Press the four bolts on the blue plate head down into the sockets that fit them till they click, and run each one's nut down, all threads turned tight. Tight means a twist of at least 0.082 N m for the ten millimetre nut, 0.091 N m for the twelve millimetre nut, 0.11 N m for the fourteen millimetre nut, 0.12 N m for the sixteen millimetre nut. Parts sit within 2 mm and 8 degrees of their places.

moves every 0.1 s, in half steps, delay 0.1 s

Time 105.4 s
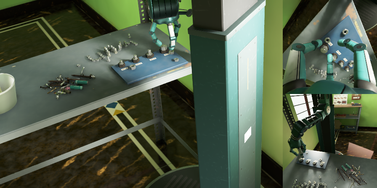C533 R500701650500600500434500424050t500467652i529517652m471517652e498630573

R501500498500488500500
hold
hold
R500506500
R500512500
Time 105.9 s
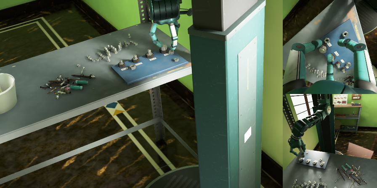C533 R500701650500600500439500421050t500467652i529517652m471517652e498630572

R500524500
R500532500
R501532498
R500526500
R498518499
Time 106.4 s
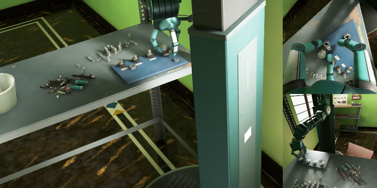C533 R500708650500600500439500421050t500467652i529517652m471517652e498629574

R498510499
Rt500504499i495497499m505497499
R499500498t500502500i498499500m501499500
R497500495t500501500
R496500493t500504499i495497498m505497498
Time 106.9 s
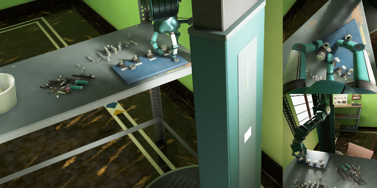C533 R500709649500600500439500421045t500469652i527515652m473515652e498629574

R494500492t500501501i499499501m501500501
R494500492t500506501i497498501m503498501
R494500492t500503501i498499501m502499501
R493500494t500505500i496498500m504498500
R493500494t500504500i496497500m504498500
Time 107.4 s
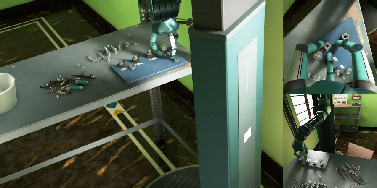C533 R498709647500600500439500421036t500474653i523513652m477513652e498630572

Rt500505498i495497498m505497498
Rt500510496i488493495m512493495
Rt500501500i499500500m501499500
Rt500502499i496498499m503498499
Rt500505498i493496497m506496497
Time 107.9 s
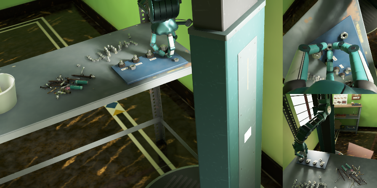C533 R498709647500600500439500421021t500480651i516509651m484509651e498630572

Rt500497501i503502502m497502502
Rt500496502
R500500500500502500500t500494503i507504503m493504504
R500502500500504500500t500498501m497502501
R499504502i501501500
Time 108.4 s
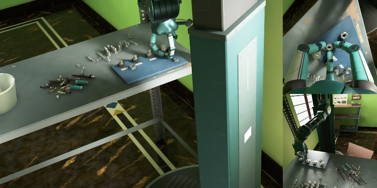C533 R498709647500600500438500422028t500477653i519511653m481511653e498630572

hold
R500504500
Rt500502500i498499500m502499500
Rt500504500i496498500m504498500
hold
Rt500504500i496498500m504498500
Rt500504500i496498500m504498500
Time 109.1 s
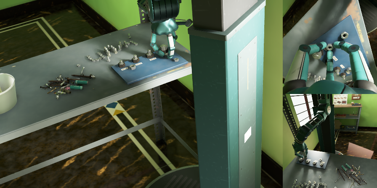C533 R498710647500600500437500422021t500481652i516509652m484509652e498630572

Rt500502499i497498499m503498499
Rt500503499i497498498m503498498
Rt500503499i496498498m504498498
hold
hold
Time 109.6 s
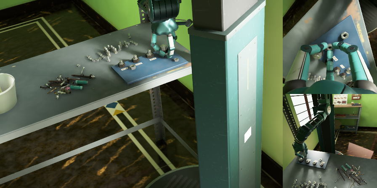C533 R498710647500600500437500422016t500484652i514508652m486508652e498630572

R501496498
R499486498
R494470500500494500500
R486458498500484500500
R474462497500474500500
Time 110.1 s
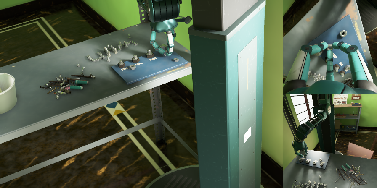C533 R497704647500600500441500419016t500484652i514508652m486508652e499630570

R462474495500466500500
R452490495500462500500
R443498496500462500500
R441500496499462502500
R441500494499462502500
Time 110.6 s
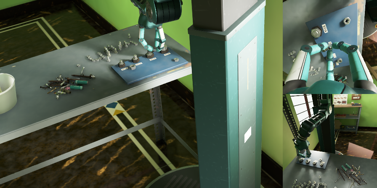C533 R484701645500600500470500405016t500484652i514508652m486508652e499630567

R442500492500462500500
R443500494500462500500
R447502495499462502500
R455504498499462502500
R468506497499470502500
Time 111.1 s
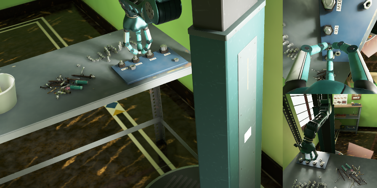C533 R470701644501600500504500400016t500484652i514508652m486508652e498630568

R480506498501478502500
R490504499502488501500
R498502499500496500500
R500500500
hold
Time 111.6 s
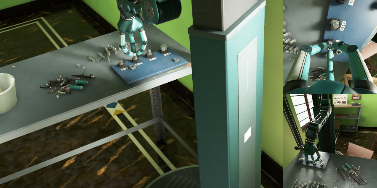C533 R467702644500600500515500401016t500484652i514508652m486508652e498630568

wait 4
R502502501
R502506501
R500508500
R500506500
R501506498500506500500
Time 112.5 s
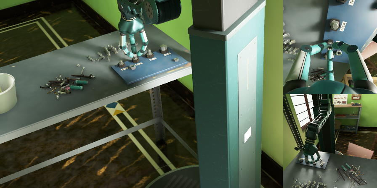C533 R468704644500600500515500401016t500484652i514508652m486508652e498630568

R501504498498534499500
R501502498498568499500
R500502500500594500500t500504498i498498499m503498499
R500502500500608500500
R500502500500616500500
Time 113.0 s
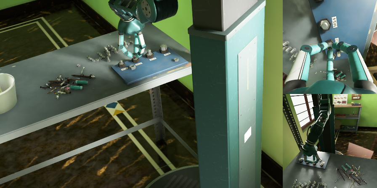C533 R468704643500600500455500411016t500484652i514508652m486508652e494629574

R500500500500618500500
R500500500500616500500
R500500500498616499500
R500500500498616499500
R499500502498616499500
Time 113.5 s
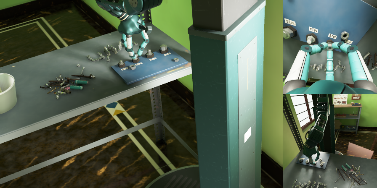C533 R468704643499600500400499495016t500484652i514508652m486508652e484625590

R500500500498616499500
R500500500500616500500
R500500500500616500500
R499500502498616499500
R499500502498616499500
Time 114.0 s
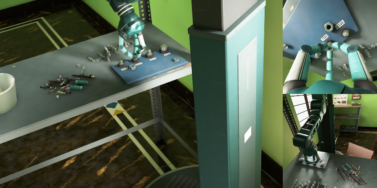C533 R468704644500600500445500583016t500484652i514508652m486508652e483619603

R500500500500616500500
R502500501502616501500
R502500501499616502500
R500500500499616502500
R500500500500616500500
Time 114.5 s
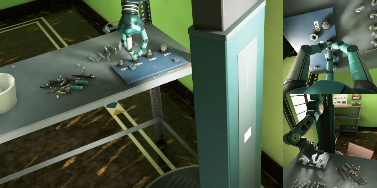C533 R468704644500600500545500589016t500484652i514508652m486508652e491622600

R500500500500616500500
R500500500502616501500
R501500498502616501500
R501500498500614500500t500502499i498499499
R500500500499610502500t500501500i499500500m501499500
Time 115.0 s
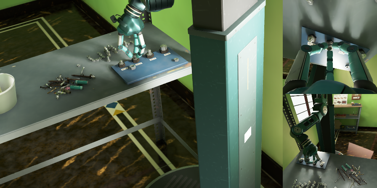C533 R468704644500600500600500507016t500484652i514508652m486508652e496628583

R500500500502598501500t500499500i501500500m499500500
R501500498502534501500t500499500m499501500
R501502498500460500500t500498500i502501500m498501500
R502502501500408500500t500498500i502501500m498501500
R499502502500390500500t500496500i504502500m496502500
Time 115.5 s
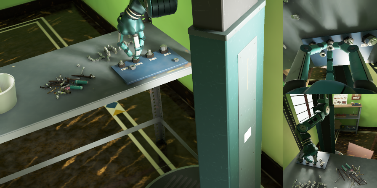C533 R468704643500600500600500499021t500481652i516509652m484509653e497628581

R499502502500384500500i503502500
R500500500500384500500m497502500
R500498500500384500500t500498500
R498500499498384499500i501501500
R498500501499384498500
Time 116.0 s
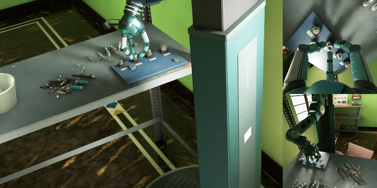C533 R468705644500600501552500586028t500478652i519511652m480511653e491623599

R498500501500384500500
R500500500500384500500
R500500500500384500500
R498500499500384500500
R498500499501384498500
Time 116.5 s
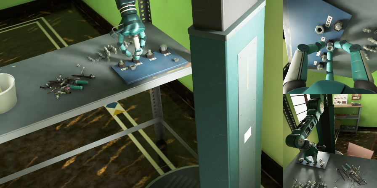C533 R468705644499600500452499588029t500477652i520511652m480511653e483619604

R499500498501384498500
R500500500501384498500
R501500498500384500500
R501500498500384500500
R501500498500384500500
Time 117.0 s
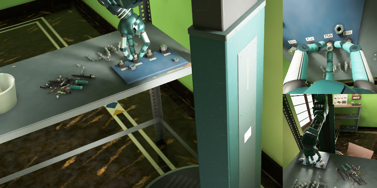C533 R468705644499600500400499502029t500477652i520512652m480511653e483624592

R500502500501386498500
R501502498502386501500
R501500498502384501500
R501500498502384501500
R501502498500386500500t500501500i499500500m502499500
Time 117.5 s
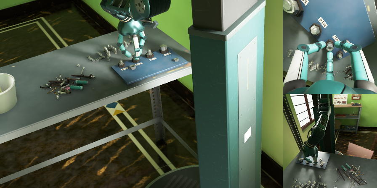C533 R467705644500600500448500415029t500477652i520512652m480511653e493629576

R502502499500394500500t500504500i496498500m505497500
R502500501501406502500
R499500502501432502500t500504500i496498500m505497500
R499500502502466501500t500505500i496498500m504498500
Ri496498500
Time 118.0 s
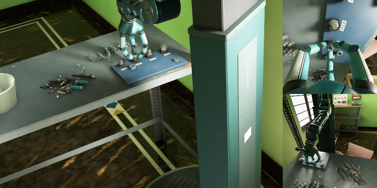C533 R467705644500600500514500401019t500482652i516509652m485508653e498630569

Rt500500499i499499499m503499498
Rt500501499i497498498m505497497
R502502499500518500500t500504497i493496496m508495495
R502500499498550499500t500508497i490494495m510494495
R500500500498578499500t500506498i493496497m508495496
R500500500500598500500i495497497
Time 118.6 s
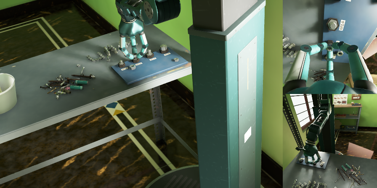C533 R468705643500600499492499400015t500483652i514508651m487508652e496630571

R500500500500612500500t500506497i494496497m509495496
R500500500501616498500t500507497i492495496m510494495
R500500500501618498500t500508496i491495495m511493494
R500500500500618500500m511493494
R500498500498616499500m511493494
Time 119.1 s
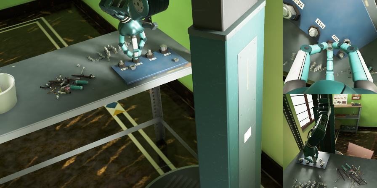C533 R468705644500600501412500453015t500484652i514508651m487508652e487627585

R500498500498616499500m511493494
R500500500498616499500m511493494
R500498500498616499500
R500498500500616500500
R500500500500616500500
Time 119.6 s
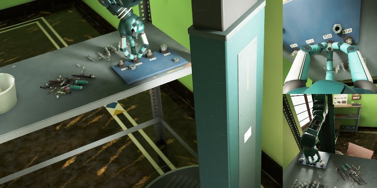C533 R468705644500600500415500553015t500484651i514508651m487508652e481620601

R500498500499614502500
R500498500499616502500
R500500500499616502500m511492494
R500500500500616500500m511492494
R500498500500616500500i492494495m510492494
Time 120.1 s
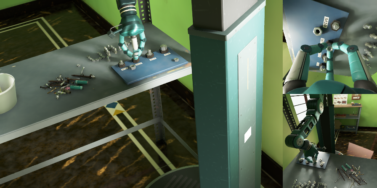C533 R468705644500600500502500600015t500484651i514508651m487508652e488620604

R500498500499616502500i492494495m510492494
R500500500499616502500i492494495m510492494
R500500500500616500500i492494495m510492494
R500498500500616500500i492494496m510492494
R500498500502616501500i492494496m510492494
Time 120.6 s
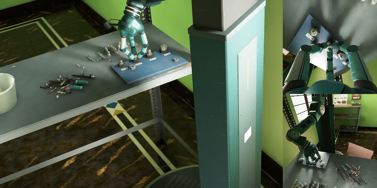C533 R468706644501600500588500548015t500484651i514508651m487508652e495626589

R500500500502614501500t500505497i495496497m507495496
R500500500502608501500t500501499i499499499m502499499
R500498500502576501500t500499500i501500500m499500500
R500498500502500501500t500499500i501501500m499501500
R500500500500432500500t500498500i501501500m498501500
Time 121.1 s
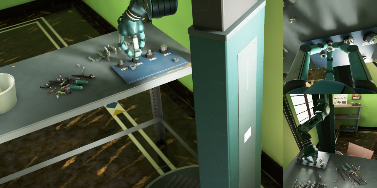C533 R468705643500600500595500467018t500482652i515509652m486508652e497629577

R499502502500394500500t500497500i502501500m498501500
R499502502500386500500t500496500i503502500m497502500
R500500500500382500500t500498500i502501500
R501498498498384499500
R499498498498384499500i501501500m497501500
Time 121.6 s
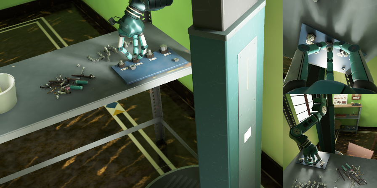C533 R468706644500600501582500558025t500479652i518510652m483510652e494625594

R498500499498384499500t500499500i502501500
R499500502498382499500t500498501i502501501
R499500502498384499500
R498500499500384500500
R499500498500384500500
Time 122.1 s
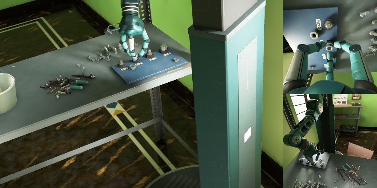C533 R468706644499600500491500600029t500477652i520511652m480511652e485619605

R499498498501384498500
R500498500501384498500
R500500500500384500500
R500500500500386500500
R501500498500386500500
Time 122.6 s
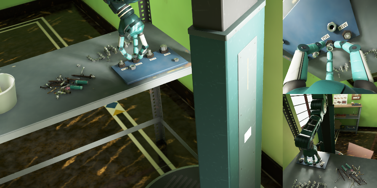C533 R468705644499600500409499542029t500477653i520511653m480511652e482622597

R501500498502384501500
R501500498502384499500
R501500498502384499500
R501500498500384500500
R501502498500384500500
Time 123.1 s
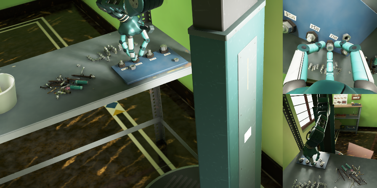C533 R468705644500600500418500443029t500477653i520511653m480511652e490628580

R501502498500386500500
R501500498502390501500t500504500i496498500m503498500
R500500500501400502500t500505500i495497500m504498500
R502500501501412502500t500505500m504498500
R502500501500464500500t500505500i495497500m504497500
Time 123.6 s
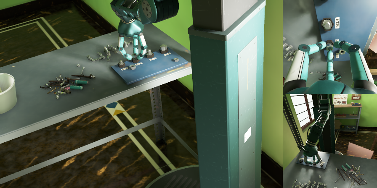C533 R467705643500600499500499400023t500480653i517510653m483510652e498630569

R502500501500530500500t500501500m504497500
R500502500500576500500t500504498i495497497m504498498
R500500500501600498500t500507496i491495494m508495495
R499500502501612498500t500511495i488493493m511494493
R499500502500618500500i490494494
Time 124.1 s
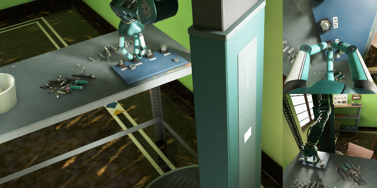C533 R468706643500600500458500409016t500483652i513507652m486508652e493629575

R499498502500618500500t500509496
R499498502500618500500
R499498502500616500500
R499498502498616499500
R499498502498616499500
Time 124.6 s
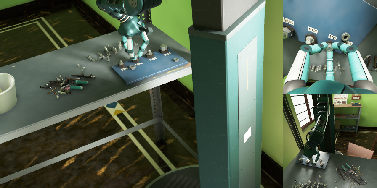C533 R468706643499600501400500491015t500484652i513507651m486508652e483624591

R499498502498618499500
R501498502499616502500
R502498501499616502500
R502498501499618502500
R502498501499618502500
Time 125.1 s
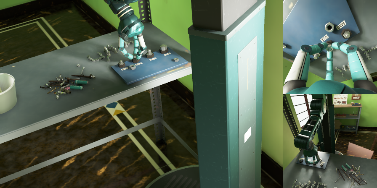C533 R467706644501600501442500582015t500484652i513508651m486508651e482619604

R502498501499618502500
R502498501499618502500
R502498501499618502500
R500498500501618502500
R501498498501618502500
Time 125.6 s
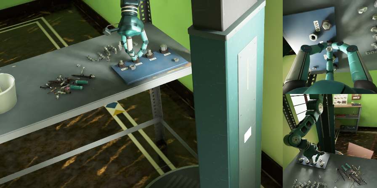C533 R468706644501600500541500591015t500484652i513508652m487508651e491622600

R501498498501618502500
R500498500501618502500
R500498500503618503500
R500498500503616503500t500505498i494496497m505497497
R500498500504608501500t500501500i499500500m501500500
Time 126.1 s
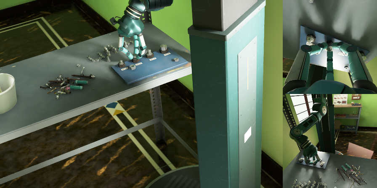C533 R468706644501600499599499511015t500484652i513508652m487508651e496628582

R498498499502584501500t500499500i501500500m499500500
R498498499503544503500t500499500i502501500m499501500
Rt500498499i502501499m498501499
R499500502502504501500t500497500m497501500
Rt500496500i503501500m497502500
